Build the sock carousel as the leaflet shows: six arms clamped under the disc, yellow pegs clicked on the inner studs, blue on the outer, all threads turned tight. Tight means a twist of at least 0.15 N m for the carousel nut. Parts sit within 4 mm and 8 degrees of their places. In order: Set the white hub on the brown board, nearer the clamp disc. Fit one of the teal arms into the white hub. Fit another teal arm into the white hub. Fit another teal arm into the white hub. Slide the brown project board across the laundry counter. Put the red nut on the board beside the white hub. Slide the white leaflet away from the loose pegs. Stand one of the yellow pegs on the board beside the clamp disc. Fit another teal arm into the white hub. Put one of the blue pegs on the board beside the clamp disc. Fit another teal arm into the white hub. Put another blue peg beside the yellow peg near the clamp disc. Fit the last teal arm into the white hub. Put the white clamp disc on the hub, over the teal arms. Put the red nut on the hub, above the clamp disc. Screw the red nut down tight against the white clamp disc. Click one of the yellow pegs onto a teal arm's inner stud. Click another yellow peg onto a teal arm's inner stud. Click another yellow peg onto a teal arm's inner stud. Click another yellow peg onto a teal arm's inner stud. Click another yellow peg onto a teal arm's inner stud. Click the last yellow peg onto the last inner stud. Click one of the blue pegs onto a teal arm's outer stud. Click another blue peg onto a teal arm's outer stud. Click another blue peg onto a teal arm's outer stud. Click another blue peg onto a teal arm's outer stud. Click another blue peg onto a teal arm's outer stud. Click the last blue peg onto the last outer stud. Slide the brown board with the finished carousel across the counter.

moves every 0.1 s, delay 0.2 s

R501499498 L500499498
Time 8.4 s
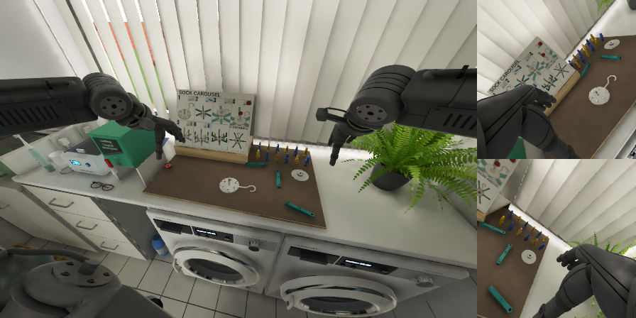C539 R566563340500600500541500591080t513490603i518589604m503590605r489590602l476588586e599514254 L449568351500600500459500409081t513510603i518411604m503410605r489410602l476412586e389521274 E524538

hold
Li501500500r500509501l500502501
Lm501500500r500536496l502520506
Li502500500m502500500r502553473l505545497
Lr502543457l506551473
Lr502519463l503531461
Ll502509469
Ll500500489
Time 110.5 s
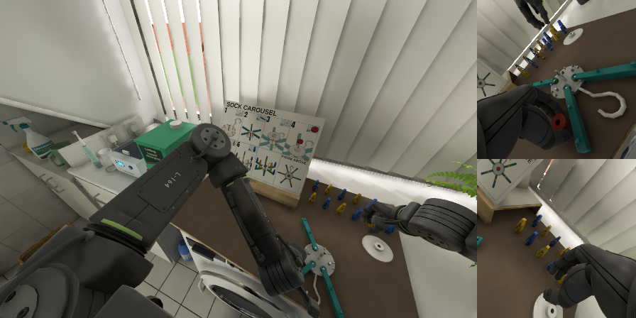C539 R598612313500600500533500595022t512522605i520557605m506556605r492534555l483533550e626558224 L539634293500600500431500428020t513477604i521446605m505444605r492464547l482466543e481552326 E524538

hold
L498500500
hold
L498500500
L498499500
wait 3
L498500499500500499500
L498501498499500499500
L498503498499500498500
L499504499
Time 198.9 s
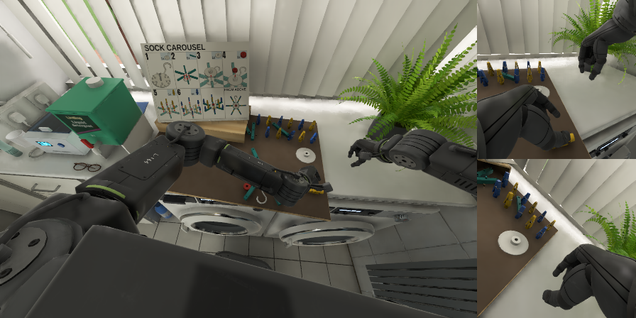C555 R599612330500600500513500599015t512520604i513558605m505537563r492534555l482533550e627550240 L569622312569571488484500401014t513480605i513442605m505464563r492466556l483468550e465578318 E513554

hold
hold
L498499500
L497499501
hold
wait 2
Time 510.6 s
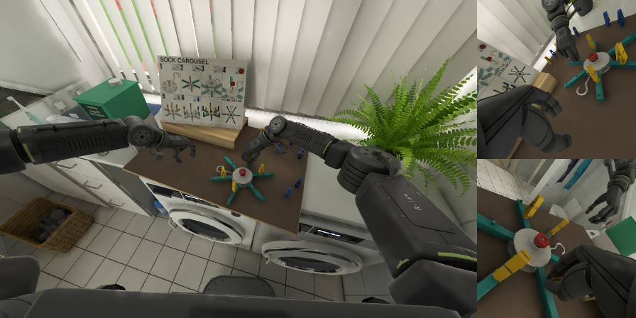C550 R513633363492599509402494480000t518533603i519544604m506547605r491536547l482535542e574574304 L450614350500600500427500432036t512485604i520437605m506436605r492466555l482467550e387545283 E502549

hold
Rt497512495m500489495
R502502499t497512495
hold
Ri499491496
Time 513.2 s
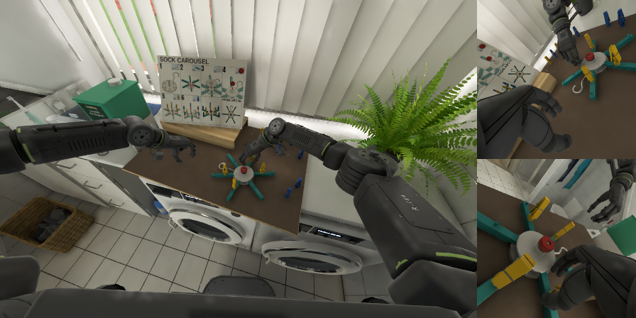C550 R513635362492599509402494480034t513516605i520562605m505563605r491534555l482533549e573574303 L450614350500600500427500432036t512485604i520437605m506436605r492466555l482467550e387545282 E502549

R502499499500503500500i501504501
R503498500499507499500
R502496501497514498500
R501494501496520497500i501502500
R501492501495525496500i500498500
R500492501494526497500
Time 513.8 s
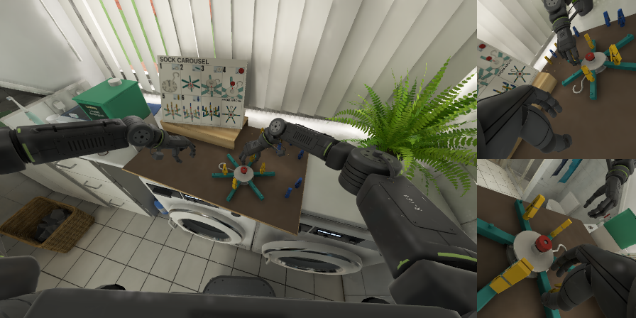C550 R513635363494600507401495490036t513516605i520566606m505563605r491534555l482533549e575574303 L450614350500600500427500432036t512485604i520437605m506436605r492466555l482467550e387545282 E502549

R500492501494525498500i499497500e508485501
R500493500495521499500e505487502
R501495499497513499500
hold
hold
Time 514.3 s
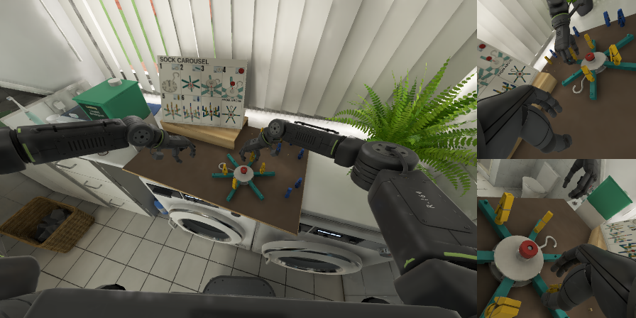C550 R513632363500600501403500523034t513516605i520563606m505563605r491534555l482533549e579569303 L450614350500600500427500432036t512485604i520437605m506436605r492466555l482467550e387545282 E502549

R500499499
hold
hold
R503499501500501500500
R506499503500502500500t500502500i500498500m500498500
R508498505500508501500t500505499i500496499m500497499
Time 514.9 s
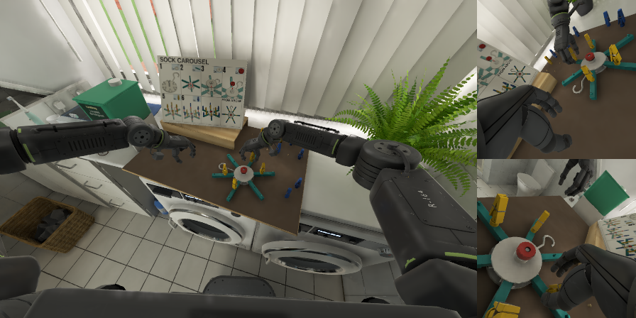C550 R513632364500600500403500526034t513516605i520563606m505563605r491534555l482533549e580568303 L450615350500600500427500432036t512485604i520437605m506436605r492466555l482467550e387545282 E502549

R508498505500515502500t500502500i500498500m500498500
R507498504501526503500
R505499501501534503500t500499500
R503499499502539504500e511473500
R501499497502541505500
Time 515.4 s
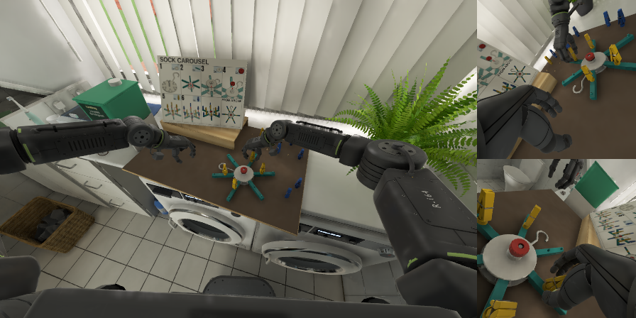C550 R515632366499600500409499541029t513519605i520560606m505561605r491534555l482533549e582567302 L450615350500600500427500432036t512485604i520437605m506436605r492466555l482467550e387545282 E502549

R500499496502539506500
R499498497502535506500
R500498499502525504500
R500498500502514503500
hold
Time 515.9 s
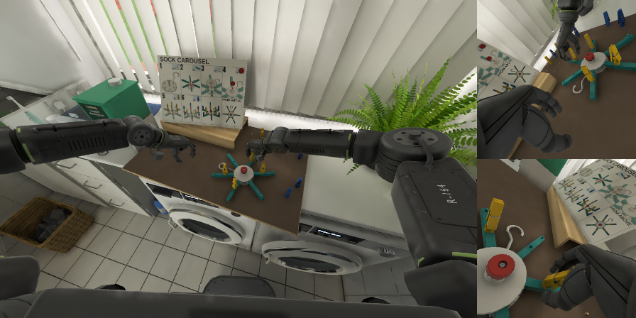C550 R516631366495600503443494582029t513518604i520560606m505560605r491534555l482533549e586559302 L450614350500600500427500432036t512485604i520437605m506436605r492466555l482467550e387545282 E502549

hold
hold
hold
R501499498501498500500t500505500i500495500m500495500
R501499498502496499500t500504499i500497499m500498499
Rt500501500i500497500m500498500
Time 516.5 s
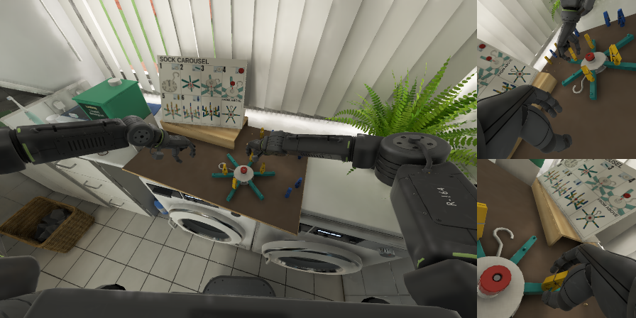C550 R516631366493600506453491588029t513518604i520560606m505560605r491534555l482533549e587561301 L450614350500600500427500432036t512485604i520437605m506436605r492466555l482467550e387545282 E502549

Rt500503500i500495500m500495500
R501499499500499500500m500496500
Rt500504501i500494500m500495500
Rt500503500i500494500m500495500
Rt500504500i500494500m500495500
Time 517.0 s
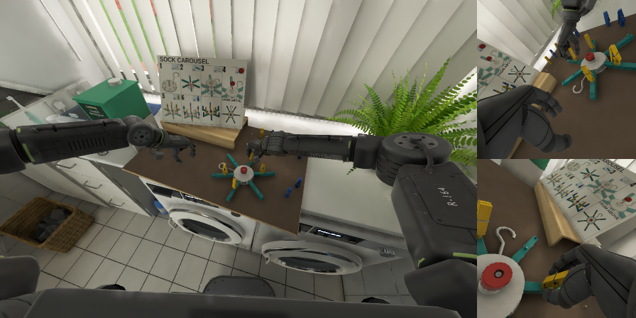C550 R516631366493600507450490586018t513523604i520553606m505554605r491534555l482533549e587561301 L450614350500600500427500432036t512485604i520437605m506436605r492466555l482467550e387545282 E502549

Rt500505500i500494500m500495500
Rt500505500i500499499m500495500
Rt499500500m500495500
Rt500505498i499494498m500498498
Rt501511496i498490498m499496497r500500498l501500499
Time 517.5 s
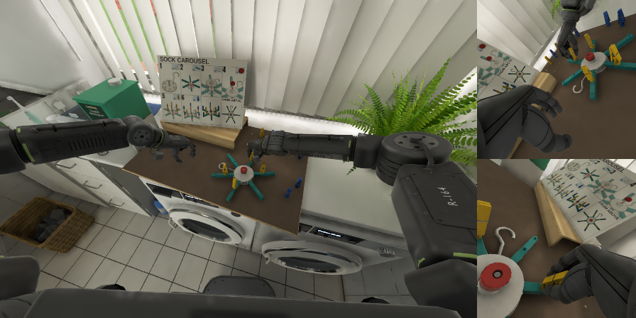C550 R516631366493600507450491586008t513527605i520548606m505548606r491534555l482533549e587561301 L450614350500600500427500432036t512485604i520437605m506436605r492466555l482467550e387545282 E502549

Rt502517494i498489497m499494496l501500498
Rr500500497
Rl500500498
Rr500500498l500500498
Rr500500498
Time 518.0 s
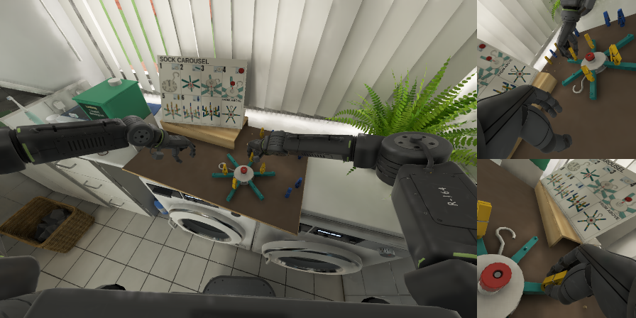C550 R516631366493600507450491586006t513528604i520547606m505547605r491534553l482533548e587561301 L450614350500600500427500432036t512485604i520437605m506436605r492466555l482467550e387545282 E502549

Rr500500498l501501498
hold
Rr500500498l500501498
R500499498500498500500e497495502
R500499498499491499500
R500500498498483498500r500501498l500501499
R500499499498477497500
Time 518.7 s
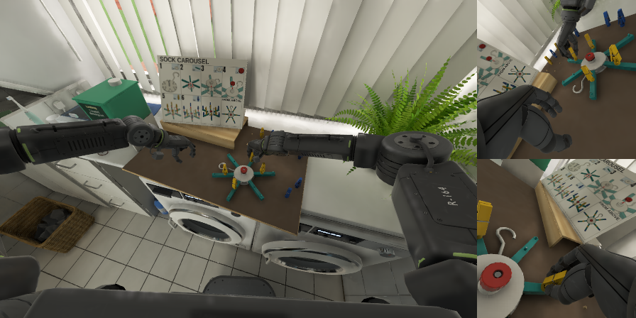C550 R516631366493600507449491585006t513528604i521547606m505547605r492534549l482534544e587561301 L450614350500600500427500432036t512485604i520437605m506436605r492466555l482467550e387545282 E502549

R500499500498475496500
R500499501499474496500
R500499500499474497500
R499498499499473497500t501516495r500501499
R499498499499474497500
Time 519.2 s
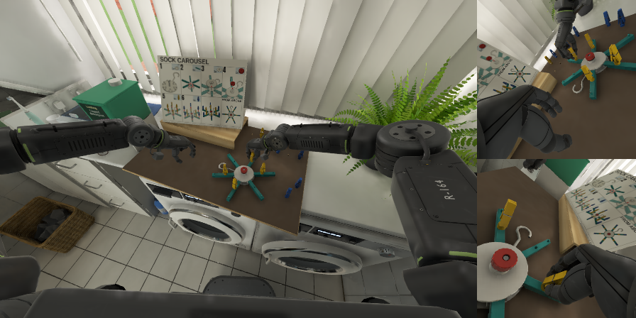C550 R516631366497600502424496565006t513528604i521547606m505547605r492534548l482535543e584556303 L450614350500600500427500432036t512485604i520437605m506436605r492466555l482467550e387545282 E502549

R499499498499481498500
hold
R500499498500495500500
hold
hold
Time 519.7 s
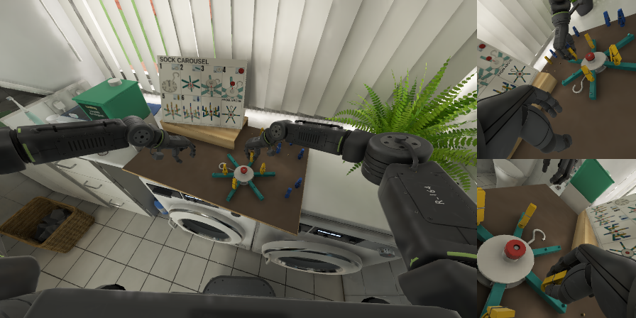C550 R515631366500600500410500543006t512528605i521547606m505547605r492535547l482535543e582563303 L450614350500600500427500432036t512485604i520437605m506436605r492466555l482467550e387545282 E502549

R501499499
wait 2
R501499499499502501500t503521491i497487494m500492496r500501500
R502499500497504502500t503523491m500491496
R502500500497505502500
R501502500
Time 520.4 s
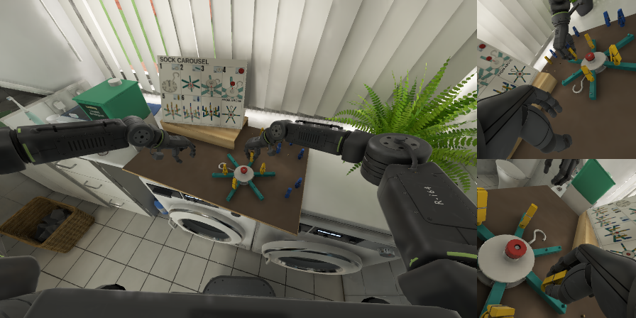C550 R515631366500600500409500542006t512528605i521546606m505547605r492536547l482535543e582564303 L450614350500600500427500432036t512485604i520437605m506436605r492466555l482467550e387545282 E502549

R501504499499502501500
R501506499
R501507498
Rt505523490m498490495
hold
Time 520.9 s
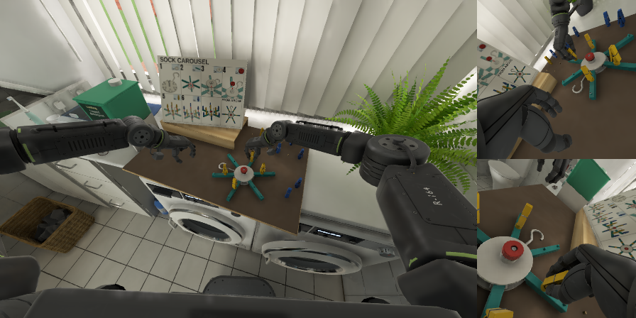C550 R515632367497600497411499546005t511528604i521545605m506547605r492536547l482535543e581564303 L450614350500600500427500432036t512485604i520437605m506436605r492466555l482467550e387545283 E502549

R501505499
hold
Rt507523491
hold
hold
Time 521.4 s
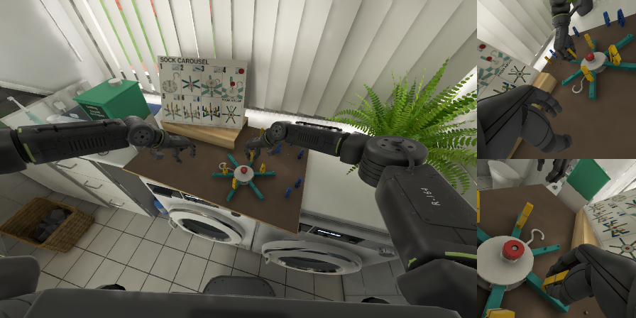C550 R515632367497600497411499546005t511528604i521545605m505547605r492536547l482535543e581565304 L450614351500600500427500432036t512485604i520437605m506436605r492466555l482467550e387545283 E502549

R502504498502510499500
R502503498504518499500t506521492i496490496e505477501
R502502497504517500500
R501502497t506520493i497491497m500491496
R500502497501505500500t505519493i498492497
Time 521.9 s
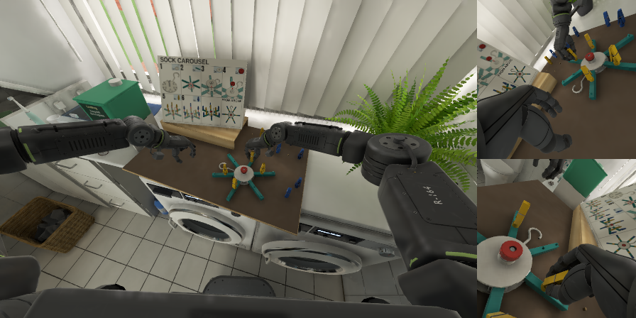C550 R515632367498600499415499553005t512528604i521545605m505548605r492536547l482535543e582562304 L450614351500600500427500432036t512485604i520437605m506436605r492466555l482467550e387545283 E502549

Rt505518493
hold
R500502497500500500500
hold
R500502497500503500500
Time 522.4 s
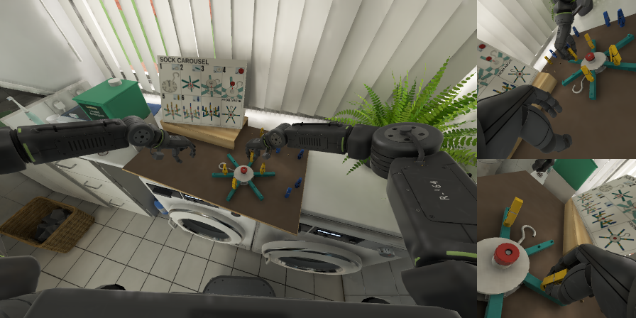C550 R515632367498600502421497561005t513529604i520545605m505548605r492536547l482535543e582557304 L450614350500600500427500432036t512485604i520437605m506436605r492466555l482467550e387545282 E502549

R500502497500508500500
R500502498500510500500
R500502498500508500500
Rt505517494i498493497
hold
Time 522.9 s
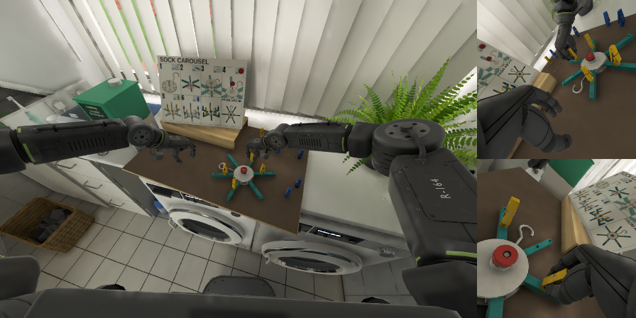C550 R515632367498600502425497566005t512529604i520545605m505548605r492536547l482535543e582555304 L450614350500600500427500432036t512485604i520437605m506436605r492466555l482467550e387545282 E502549

Rm499490495
Rt506517494
R500499499
R500499499
hold
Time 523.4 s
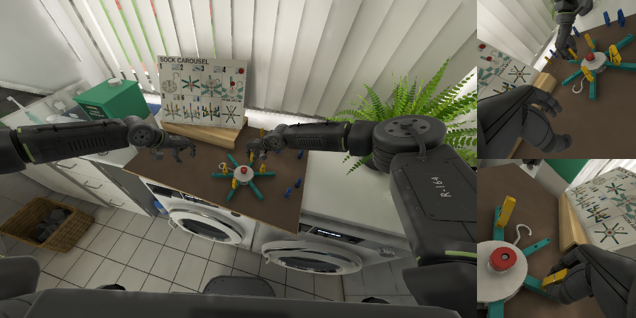C550 R516632367498600502428497569004t512529604i519545605m504547605r492536547l482535543e581554304 L450614350500600500427500432036t512485604i520437605m506436605r492466555l482467550e387545282 E502549

hold
hold
hold
hold
hold
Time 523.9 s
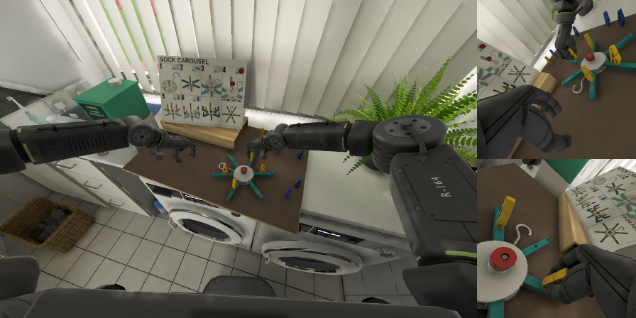C550 R516632367498600502427497569004t512529604i519545606m504547605r492536547l482535543e581554304 L450614350500600500427500432036t512485604i520437605m506436605r492466555l482467550e387545282 E502549

Rt504516494
Rt502508498i499496499m500496498
Rt500499500i500501500m500501500
hold
Rt500498500i500501500m500502500
Rt500498500i500502500m500502500
Rt501497500i500503500m500504500
Rt501492500i500511500m500510500r500500501l500500502
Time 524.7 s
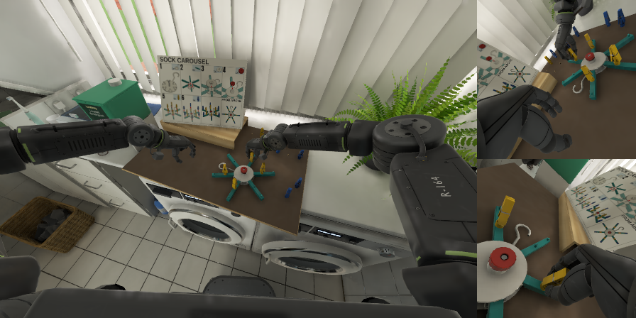C550 R516632367498600502428497569009t512527604i520547606m504549605r492536547l482535543e581554304 L450614350500600500427500432036t512485604i520437605m506436605r492466555l482467550e387545282 E502549

Rt500491500i500512500m501510500r500498505l500498504
R501499498t500494500r500499504l501497504
Rt500498500r500498504l500498504
Rr500498503l500500502
Rr500499503l500500502
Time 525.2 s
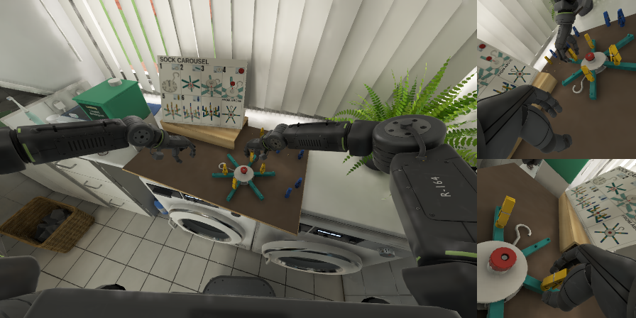C550 R516632367498600502428497569029t512518604i520560606m505560605r492535551l482533547e581554304 L450614350500600500427500432036t512485604i520437605m506436605r492466555l482467550e387545282 E502549

R500494498
R500485497
R502475499500501500500r500500501l500500501
R505467501500503500500i500498499
R513467509501509501500t500502500i500497499m500499500
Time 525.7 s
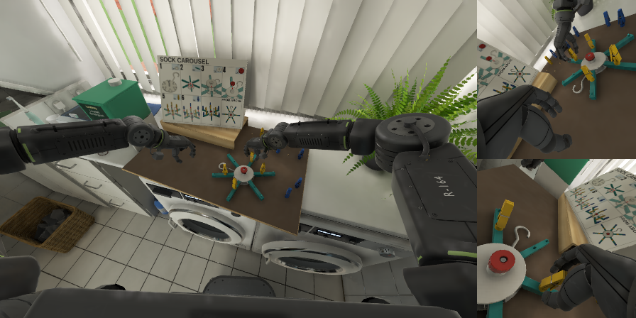C550 R515629366498600502428497569030t513518604i520560606m505560605r492533554l482533549e582553304 L450614350500600500427500432036t512485604i520437605m506436605r492466555l482467550e387545282 E502549

R524473518502517502500t501508499i500495499m500496499r500501499l501500499e507482496
R537483530503527503500t500502500i500499500m500499500r500501500l501500500e504485497
R548491539504535503500t500507499i500497500m500496499r500500499l500500499e503494498
R555497545506541502500t499498501i500502501m500500501r500500501l500500501e500503500
R559499549507544502500e496510502
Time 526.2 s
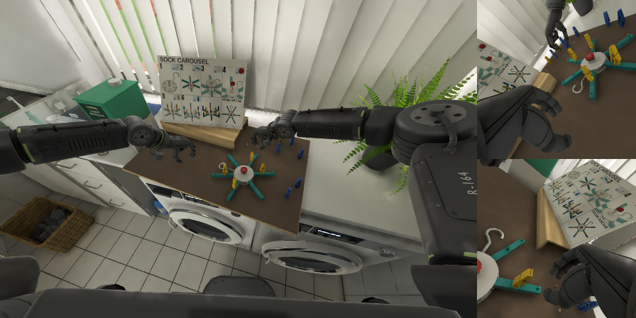C550 R524619374497600505444494583022t513522604i520556605m505558605r492534555l482533550e585545303 L450614350500600500427500432036t512485604i520437605m506436605r492466555l482467550e387545282 E502549

R559501549507544501500e488514506
R557502548507543500500t500498500
R550505541507537499500
R539509532506530499500
R526509521504520499500
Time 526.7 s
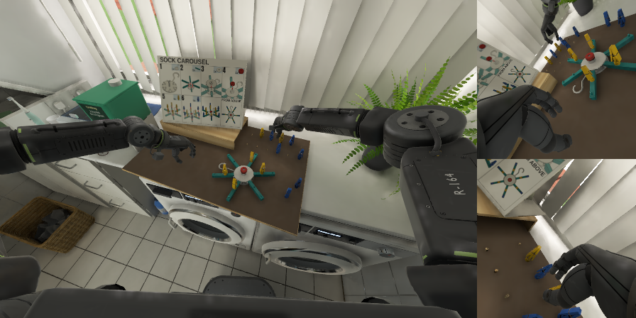C550 R547620394500599513500487599025t512521605i520558606m505558606r492534555l482533550e583549304 L450615350500600500427500432036t512485604i520437605m506436605r492466555l482467550e387545282 E502549

R515506510503511499500
hold
hold
hold
R500500499
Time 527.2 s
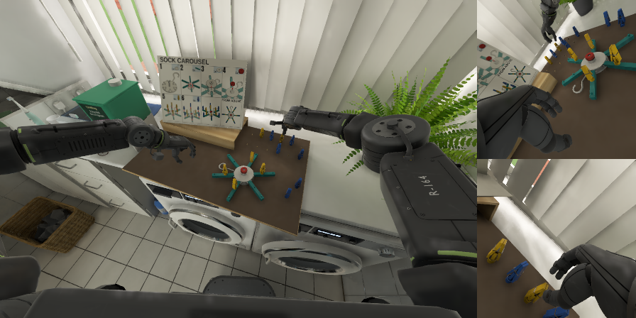C550 R556622401504598517522482596025t512520605i520558606m505558606r492534555l482533550e577555306 L450615350500600500427500432036t512485604i520437605m506436605r492466555l482467550e387545282 E502549

hold
hold
R500509498500501500500
R500518498
R500524499
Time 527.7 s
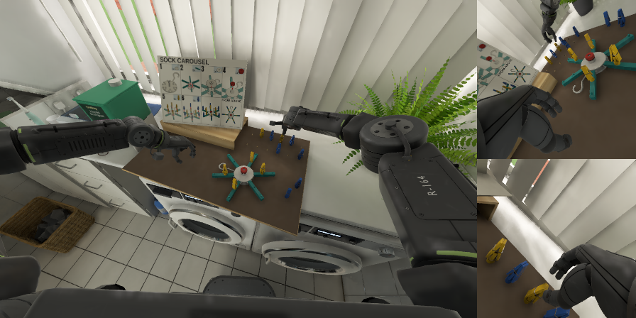C550 R556623401505598518522482596025t512520605i520558606m505558606r492534555l482533550e576555306 L450615350500600500427500432036t512485604i520437605m506436605r492466555l482467550e387545282 E502549

R500525499
R500524499
R500522498t500504500i500496500m500496500
R501517498t500506500i500494500m500494500
R501511498i500494500m500494500
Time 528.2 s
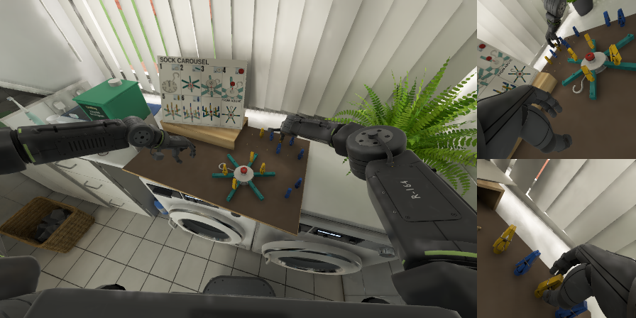C550 R555632402505598517523482596025t512520605i520558606m505558606r492534555l482533550e573562306 L450615350500600500427500432036t512485604i520437605m506436605r492466555l482467550e387545282 E502549

Rt500505500i500493500m500494500
Rt500505500i500493500m500494500
Rt500505500i500493500m500494500
Rt500500499m500496499
Rt501506498i499496498m500497498l500500499
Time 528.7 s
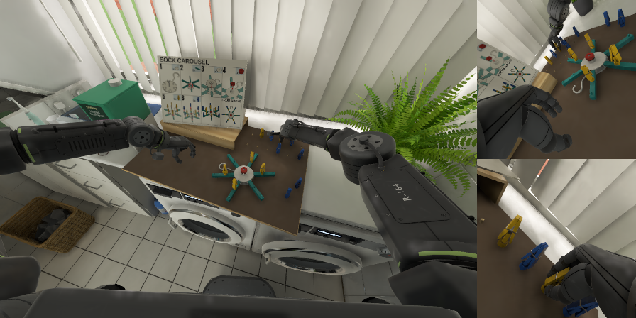C550 R555636402505598518523482596009t512527605i520548606m505549606r492534555l482533550e571565306 L450615350500600500427500432036t512485604i520437605m506436605r492466555l482467550e387545282 E502549

Rt502512496i499495497m500496497r500500498l500500498
Rt502517495i499494497m500495497
Rr500500497l501500498
Rl501500498
Rt502514495m499494497r500500498
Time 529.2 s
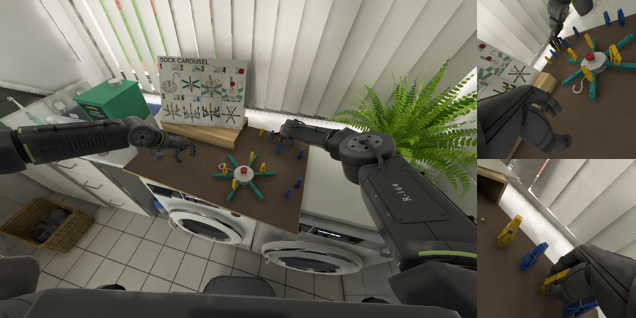C550 R555636402505598517523482596006t512528604i520547606m506548605r492534554l482533549e571565306 L450615350500600500427500432036t512485604i520437605m506436605r492466555l482467550e387545282 E502549

R500495498i498493497r500500498l500500498
R500487498
R500477497500499500500r500500498l500500498e508483501
R499469495500498500500e513476499
R497463490500493500500r499500498l500501498e520470498
